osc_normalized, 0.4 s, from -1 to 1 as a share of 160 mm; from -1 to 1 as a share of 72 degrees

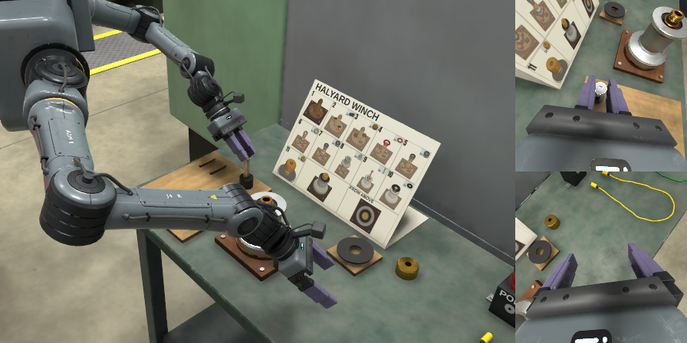R 512 -555 158, 67 -23 -71, -32 -95 0, 94. L 484 -30 122, 43 -63 -64, -83 -56 0, 23. Base. Camera 121 -1312 1050, 24 77 -60, 96 -27 3

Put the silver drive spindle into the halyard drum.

[0.000, 0.000, 0.000, 0.000, 0.000, 0.000, -1.00, -0.002, -0.006, 0.149, 0.000, 0.000, 0.000, 1.00, 0.000, 0.000, 0.000]
